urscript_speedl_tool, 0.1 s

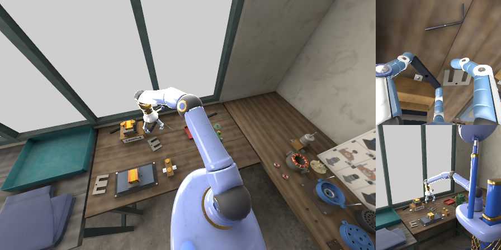R -216 690 517, 11 99 -5, 15 -6 -99, 90, tips 0 -64 146, 32 19 145, -49 31 146. Base. Camera 755, 0 79 61, 100 0 0

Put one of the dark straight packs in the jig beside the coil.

speedl(in_tool([-0.048, 0.217, -0.017, 0.02, -0.02, -0.42]), a=5)
rq_move(122)
set_thumb([0.000, 0.000, 0.000])
set_index([0.000, 0.000, 0.000])
set_middle([0.000, 0.000, 0.000])
set_base([0.000, 0.000, 0.00])
